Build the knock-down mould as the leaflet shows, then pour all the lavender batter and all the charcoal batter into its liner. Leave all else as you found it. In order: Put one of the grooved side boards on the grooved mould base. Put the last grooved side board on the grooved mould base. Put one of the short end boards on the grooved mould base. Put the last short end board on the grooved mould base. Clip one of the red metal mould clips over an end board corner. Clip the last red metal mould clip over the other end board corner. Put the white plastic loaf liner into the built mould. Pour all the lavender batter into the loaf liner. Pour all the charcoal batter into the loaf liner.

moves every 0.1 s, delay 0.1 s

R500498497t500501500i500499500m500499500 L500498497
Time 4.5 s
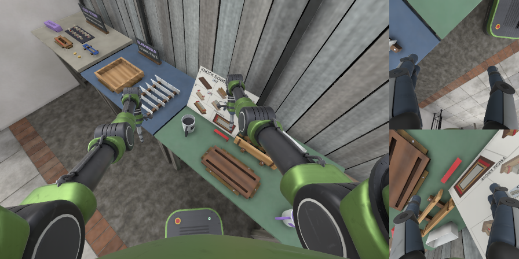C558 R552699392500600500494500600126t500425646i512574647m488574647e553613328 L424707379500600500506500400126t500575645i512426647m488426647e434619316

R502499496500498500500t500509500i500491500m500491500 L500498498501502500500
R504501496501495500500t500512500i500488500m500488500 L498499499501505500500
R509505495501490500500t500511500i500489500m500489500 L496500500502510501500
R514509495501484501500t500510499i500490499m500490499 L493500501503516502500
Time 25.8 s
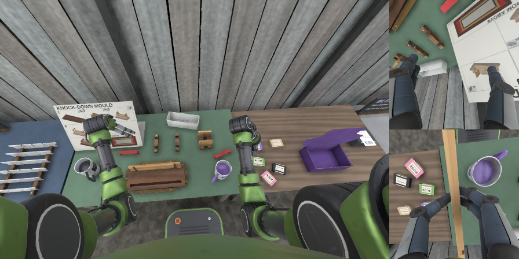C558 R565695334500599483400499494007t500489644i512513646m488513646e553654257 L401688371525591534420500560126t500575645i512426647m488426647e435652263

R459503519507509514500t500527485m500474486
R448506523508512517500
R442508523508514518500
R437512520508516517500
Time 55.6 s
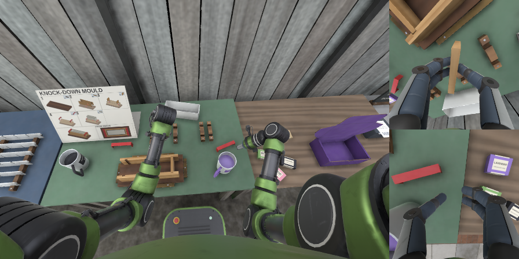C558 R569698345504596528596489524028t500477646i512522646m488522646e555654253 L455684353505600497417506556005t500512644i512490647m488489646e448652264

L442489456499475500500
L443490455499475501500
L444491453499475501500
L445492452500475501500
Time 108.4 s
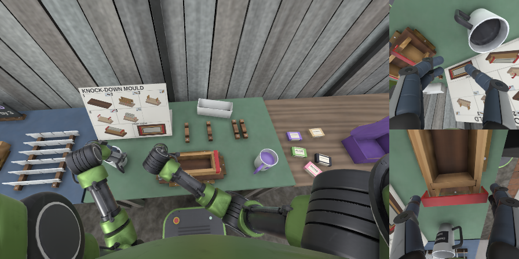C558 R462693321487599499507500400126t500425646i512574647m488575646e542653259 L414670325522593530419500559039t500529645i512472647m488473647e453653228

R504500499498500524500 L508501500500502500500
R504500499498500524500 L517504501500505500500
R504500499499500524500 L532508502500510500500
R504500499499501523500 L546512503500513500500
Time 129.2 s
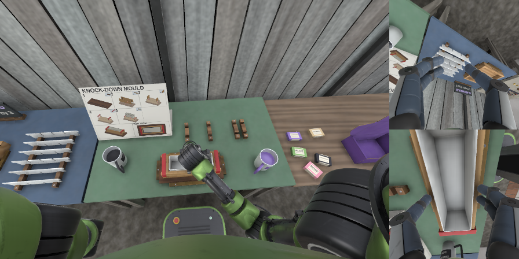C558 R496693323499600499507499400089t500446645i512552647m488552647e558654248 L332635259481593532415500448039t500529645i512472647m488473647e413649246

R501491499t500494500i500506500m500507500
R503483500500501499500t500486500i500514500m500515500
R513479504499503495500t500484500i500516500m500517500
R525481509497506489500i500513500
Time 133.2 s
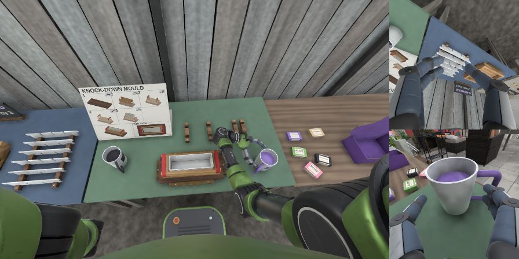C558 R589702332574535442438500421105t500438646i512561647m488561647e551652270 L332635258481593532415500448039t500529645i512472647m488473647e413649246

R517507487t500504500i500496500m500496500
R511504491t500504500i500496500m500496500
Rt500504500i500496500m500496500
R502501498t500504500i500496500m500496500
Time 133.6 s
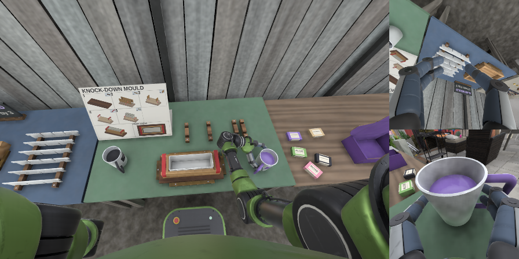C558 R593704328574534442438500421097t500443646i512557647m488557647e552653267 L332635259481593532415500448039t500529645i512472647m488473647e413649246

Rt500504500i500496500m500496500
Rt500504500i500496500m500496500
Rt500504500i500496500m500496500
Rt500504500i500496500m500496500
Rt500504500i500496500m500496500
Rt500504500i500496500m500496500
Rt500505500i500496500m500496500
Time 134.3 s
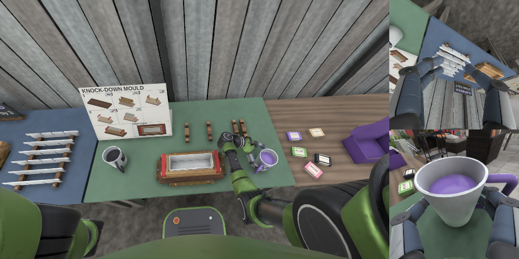C558 R593704328574534442438500421080t500450646i512548647m488548647e552653267 L332635258481593532415500448039t500529645i512472647m488473647e413649246

Rt500499500i500496500m500496500
Rt500503500i500498500m500498500
Rt500511500i500492500m500492500
Rt500520498i500487499m500487499
Rt500522497i500484499m500484499
Rt500522497i500483499m500483499
Ri500482499
hold
R501495499
R501487499
R494477501500499500500
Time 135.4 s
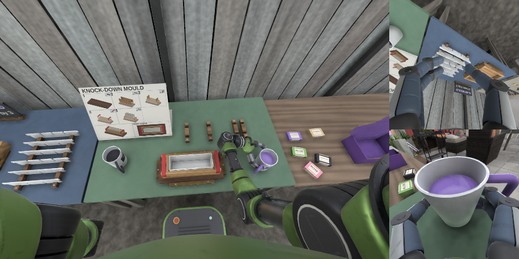C558 R593704328574535442438500421077t500453645i512547647m488547647e552653267 L332635258481593532415500448039t500529645i512472647m488473647e413649246

R482468504500497500500
R466465508500495500500
R451468511500493500500
R440472513500491500500
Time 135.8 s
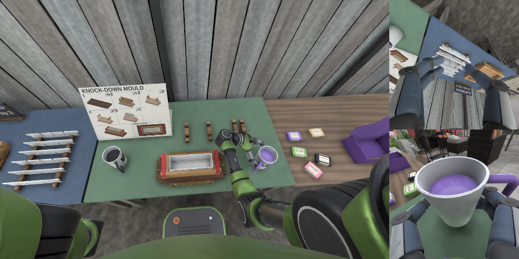C558 R588696330575535444440500420077t500453645i512547647m488547647e552653265 L332635258481593532415500448039t500529645i512472647m488473647e413649246

R434476514500490500500
R432478514500489500500
R432478514500489500500
R432478513500489500500
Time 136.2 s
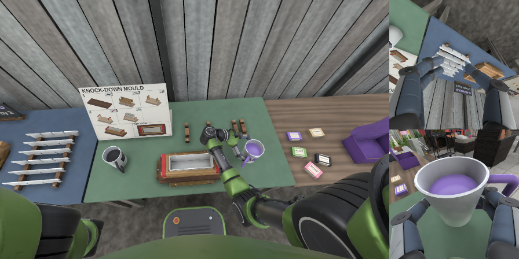C558 R569687335581535453450500414077t500453645i512547647m488547647e548653267 L332635258481593532415500448039t500529645i512472647m488473647e413649246

R432478512500490500500
R431479509500490500500
R431480507500489500500
R430482503500488500500
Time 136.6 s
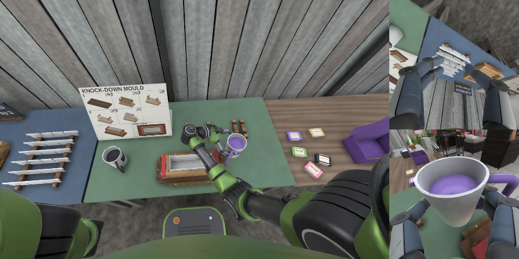C558 R547681339586534463460501408077t500453645i512547647m488547647e540651273 L332635258481593532415500448039t500529645i512472647m488473647e413649246

R430484497500488500500
R430487490500488500500
R431490483500487500500
R432492478500487500500
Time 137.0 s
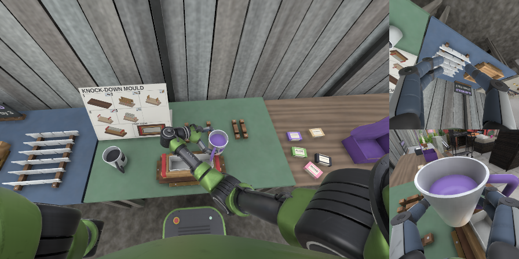C558 R524676340591534475473501404077t500453645i512547647m488547647e530648276 L332635258481593532415500448039t500529645i512472647m488473647e413649246

R432494474500487500500
R433496472500487501500
R433497471500487502500
R435497470499487505500
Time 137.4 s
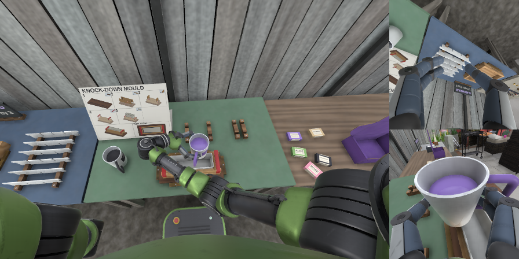C558 R499674332594534491490501401077t500453645i512547647m488547647e516643274 L332635258481593532415500448039t500529645i512472647m488473647e414649246

R436496470499488509500
R445495474499490515500
R457494480500492520500
R471493487499495523500
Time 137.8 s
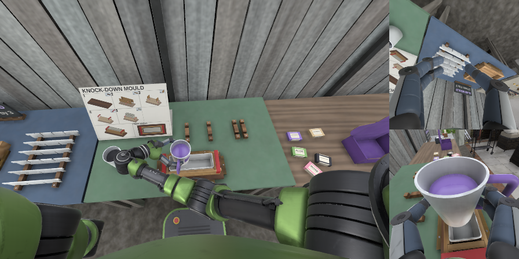C558 R481674325591541502502500400077t500453645i512547647m488547647e509640271 L333635258481593532415500448039t500529645i512472647m488473647e414649246

R483493493499497523500
R490493496499499521500
R494494498499500517500
R497495498499500511500
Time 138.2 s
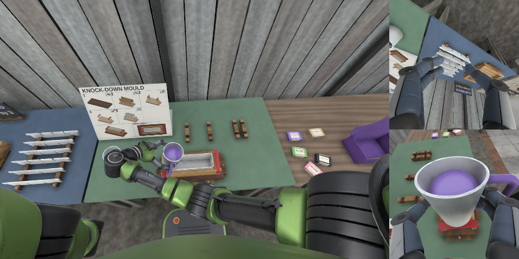C558 R472672322577564506507501400077t500453645i512547647m488547647e511642269 L333635259481593532415500448039t500529645i512472647m488473647e414649246

hold
hold
R501498499500500501500
hold
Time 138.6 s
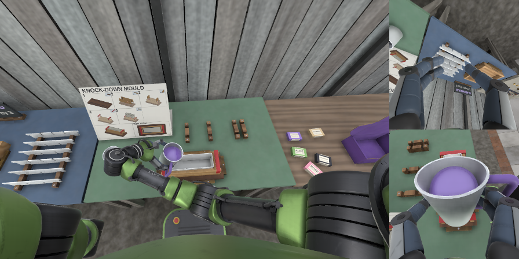C558 R472672322572569505507500400077t500453645i512547647m488547647e512642268 L332635259481593532415500448039t500529645i512472647m488473647e414649246

hold
R500498499500500506500
R498498499499500512500
R498497498499500516500
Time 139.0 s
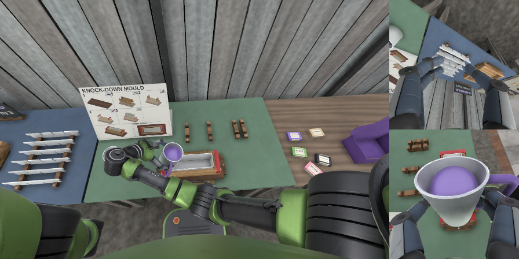C558 R472672322571570505507500400077t500453645i512547647m488547647e513643268 L332635258481593532415500448039t500529645i512472647m488473647e414649246

R498497499498500518500
R499497499498500519500
R500497499498500520500
R501498499499500519500
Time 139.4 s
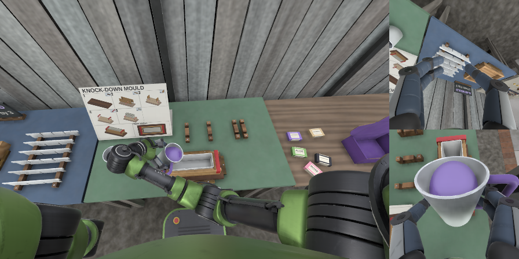C558 R470672322556582504507500400077t500453645i512547647m488547647e517645268 L333635259481593532415500448039t500529645i512472647m488473647e414649246

R502499498499500518500
R502501499499501517500
R502502499499500515500
R502503499499500514500
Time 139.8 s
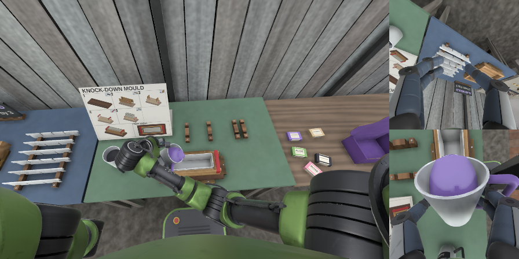C558 R470672322538592503507500400077t500453645i512547647m488547647e524648266 L332635258481593532415500448039t500529645i512472647m488473647e414649246

R503503499499500512500
R503503499499500511500
R503502499499500511500
R503502499499500511500
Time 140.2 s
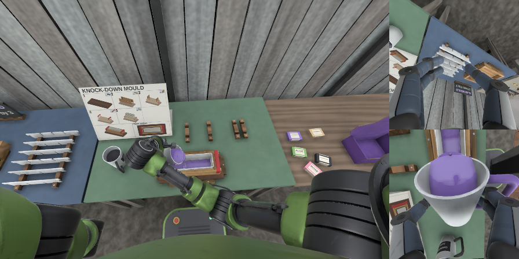C558 R470674322525597502506500400077t500453645i512547647m488547647e529650265 L332635259481593532415500448039t500529645i512472647m488473647e414649246

R503502499499500511500
R504502499499500511500
R504502499499500511500
R505501499500500511500
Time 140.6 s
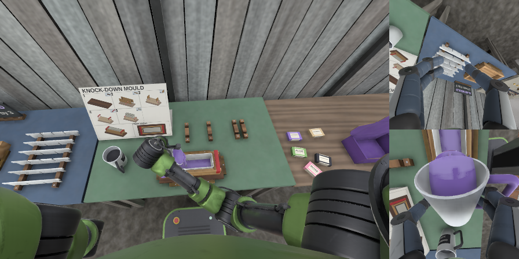C558 R470676322513599501507500400077t500453645i512547647m488547647e534651263 L332635259481593532415500448039t500529645i512472647m488473647e413649246

R505501499500500511500
R505500499500500511500
R505500500499500511500
R505500500499500511500
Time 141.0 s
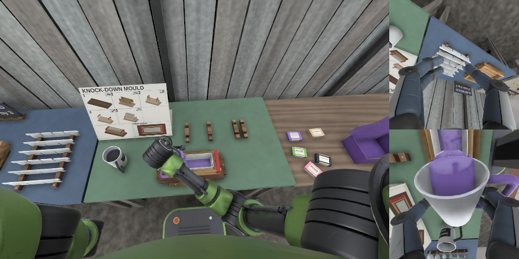C558 R471676322501600500507500400077t500453645i512547647m488547647e540653261 L332635259481593532415500448039t500529645i512472647m488473647e413649246

R505499499499500512500
R505499499499500511500
R505499499499500511500
R506499499499500511500
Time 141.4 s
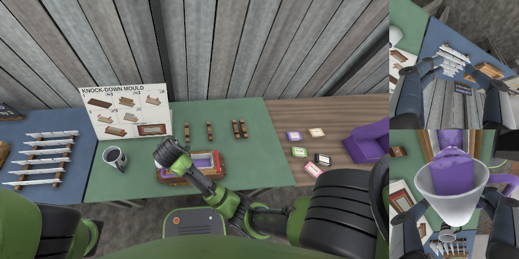C558 R472677322488599499506500400077t500453645i512547647m488547647e545654258 L332635259481593532415500448039t500529645i512472647m488473647e413649246

R506498499499500511500
R506498499499500511500
R506497500500500512500
R507498500500500512500
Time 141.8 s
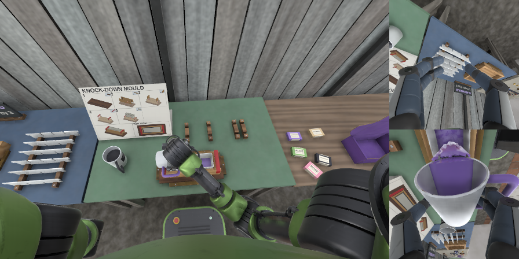C558 R473677322476597498507500400077t500453645i512547647m488547647e550654255 L332635259481593532415500448039t500529645i512472647m488473647e413649246

R508497500499500513500
R509497499499500514500
R509496499499500515500
R510496499499500517500
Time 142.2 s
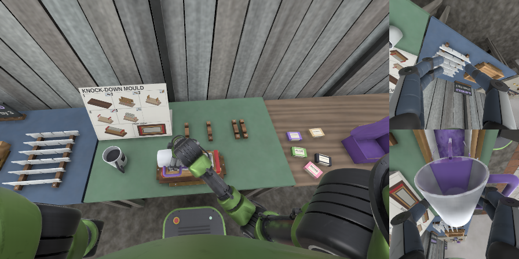C558 R475676322461592497507500400077t500453645i512547647m488547647e557655249 L332635259481593532415500448039t500529645i512472647m488473647e413649246

R511496500499500518500
R512495500498500519500
R514495500498501520500
R514495500498501522500
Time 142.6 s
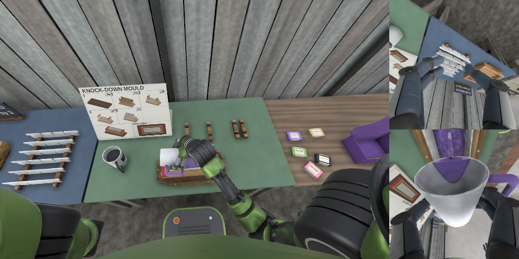C558 R477675322446584496507500400077t500453645i512547647m488547647e561654243 L332635259481593532415500448039t500529645i512472647m488473647e413649246

R515495500499501522500
R515495500499500522500
R516495500499500522500
R516496500499500522500
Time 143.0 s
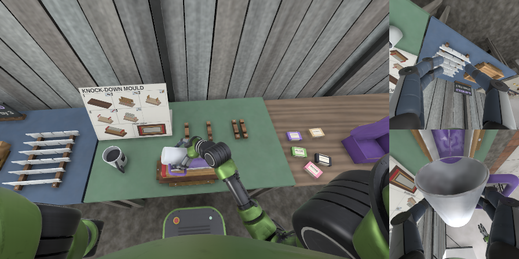C558 R481673323428569495506500400077t500453645i512547647m488547647e564653234 L332635259481593532415500448039t500529645i512472647m488473647e413649246

R516497501498500522500
R515498501498501521500
R514498501498501520500
R512498500499501518500
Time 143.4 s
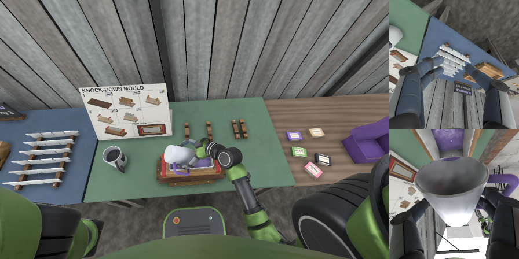C558 R486672323412548494507499400077t500453645i512547647m488547647e562651226 L332635259481593532415500448039t500529645i512472647m488473647e413649247

R510498500499500515500
R507498500500500510500
R504498500500500506500
hold
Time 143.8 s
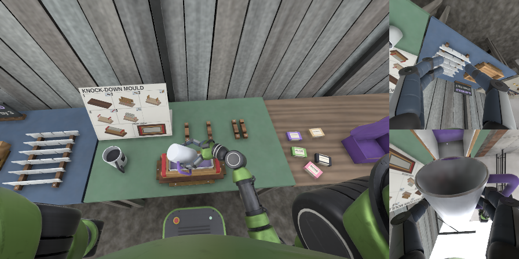C558 R488671323406534494506500400077t500453645i512547647m488547647e560651224 L332635259481593532415500448039t500529645i512472647m488473647e413649247

hold
hold
hold
hold
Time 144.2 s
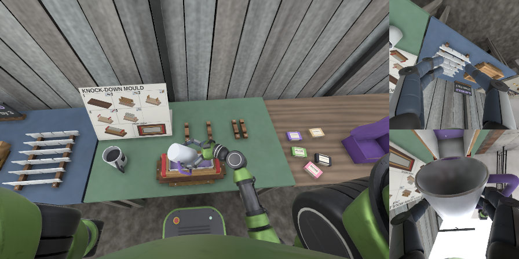C558 R488671323405532494506500400077t500453645i512547647m488547647e560651224 L332635259481593532415500448039t500529645i512472647m488473647e413649247

R499500499500500497500
R497500499500500493500
R493500499501500487500
R490500498501500482500
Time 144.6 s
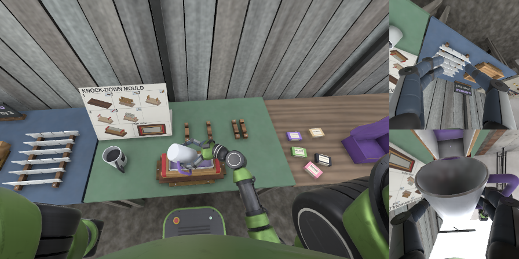C558 R488671323407536494506499400077t500453645i512547647m488547647e561651225 L332635259481593532415500448039t500529645i512472647m488473647e413649247

R487500498502500478500
R486501498502500476500
R485502499502500475500
R485502499502500475500
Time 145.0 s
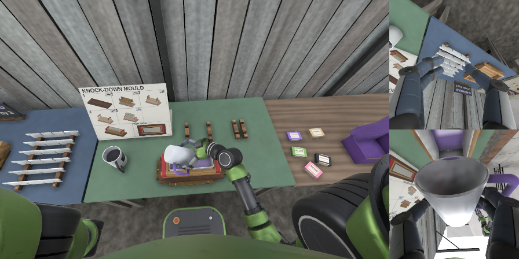C558 R484672323416554494506499400077t500453645i512547647m488547647e563651228 L332635259481593532415500448039t500529645i512472647m488473647e413649247

R485502499502500475500
R486503499502500475500
R486503499503500475500
R487504499503501474500
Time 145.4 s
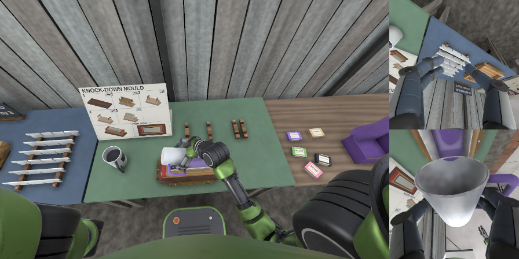C558 R479674322437578495507499400077t500453645i512547647m488547647e562654240 L332635259481593532415500448039t500529645i512472647m488473647e413649246

R487503499502501474500
R488503499502500474500
R488503499502500475500
R489502498502500475500
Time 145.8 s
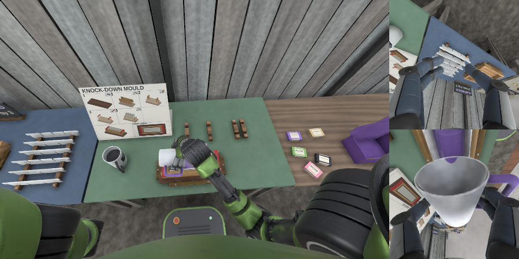C558 R475676322462592498506500400077t500453645i512547647m488547647e555655251 L332635259481593532415500448039t500529645i512472647m488473647e413649246

R491500498502500475500
R494498498501500475500
R500495499501501474500
R507492500500501474500
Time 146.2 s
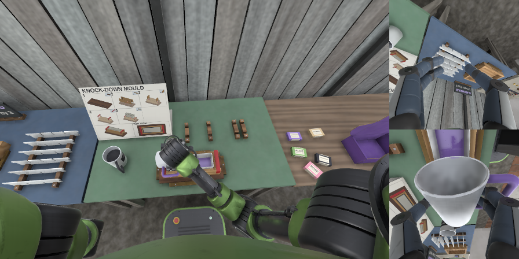C558 R473677322485599499506500400077t500453645i512547647m488547647e546654257 L332635259481593532415500448039t500529645i512472647m488473647e413649246

R513489501500502474500
R518488501500502475500
R521489501500503475500
R523490501500503475500
